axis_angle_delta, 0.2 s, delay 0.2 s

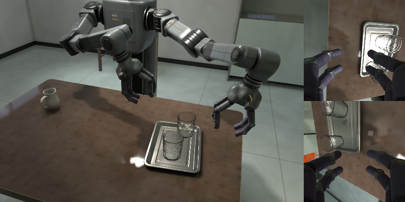R 559 350 172, -11 47 -88, 20 -85 -48, 60, tips 22 -40 176, 22 39 176, -22 40 176, -22 -40 176. L 629 726 166, 6 -26 -96, 23 -94 27, 60, tips 22 40 176, 22 -39 176, -22 -40 176, -22 40 175. Camera 1467 781 712, -80 -34 -49, -41 91 2

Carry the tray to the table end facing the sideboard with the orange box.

done
